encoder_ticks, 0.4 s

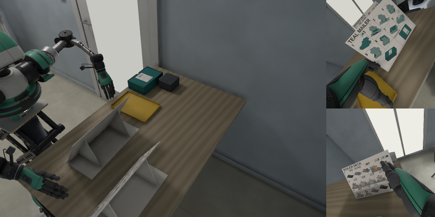R joints 97 73 -88 97 95 -31 72, 625 -265 1092, 31 81 -50, 90 -42 -13, 29, tips 56 104 74, 27 144 97, 4 153 102, -18 145 97, -40 120 88. L joints 78 106 -74 127 104 -50 -17, 386 343 979, -1 0 -100, -82 57 1, 96, tips 15 12 123, 21 -106 124, 3 -106 125, -13 -107 122, -28 -104 102. Torso joints 255. Base. Camera 1240 -541 1931, -32 65 -69, 90 43 -1
3149,2880,1050,3155,3126,1694,2864,29,56,104,74,27,144,97,4,153,102,-18,145,97,-40,120,88,2936,3250,1207,3491,3228,1475,1851,96,15,12,123,21,-106,124,3,-106,125,-13,-107,122,-28,-104,102,255,0,0,2048

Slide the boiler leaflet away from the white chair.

2953,2798,1144,2957,3407,1851,2582,29,56,104,74,27,144,97,4,153,102,-18,145,97,-40,123,85,2936,3250,1207,3490,3228,1476,1849,96,15,12,123,21,-106,124,4,-106,125,-13,-107,122,-29,-105,102,255,0,0,2048
